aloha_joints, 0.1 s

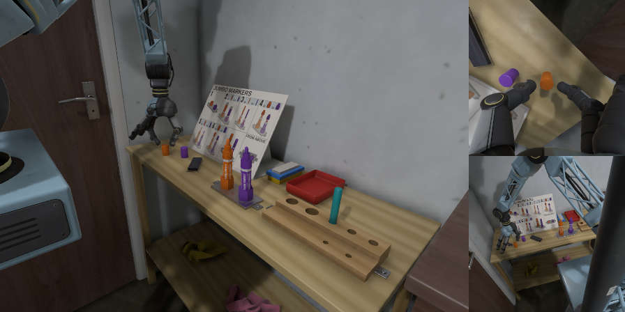R joints -26 46 21 97 -22 42 -66, 592 459 862, 0 0 -100, -56 83 0, 40, tips 0 -33 176, 30 125 157, 0 30 178, -30 125 157. Torso joints 497. Camera 134 -455 1179, 63 69 -36, 74 -67 1
[-0.452, 0.797, 0.361, 1.691, -0.383, 0.725, -1.160, 0.26, 0.000, -0.033, 0.176, 0.030, 0.125, 0.157, 0.000, 0.030, 0.178, -0.030, 0.125, 0.157, 0.497]

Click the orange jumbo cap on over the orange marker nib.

[-0.459, 0.818, 0.352, 1.691, -0.392, 0.702, -1.153, 0.27, 0.000, -0.034, 0.175, 0.030, 0.125, 0.157, 0.000, 0.030, 0.178, -0.030, 0.124, 0.157, 0.497]
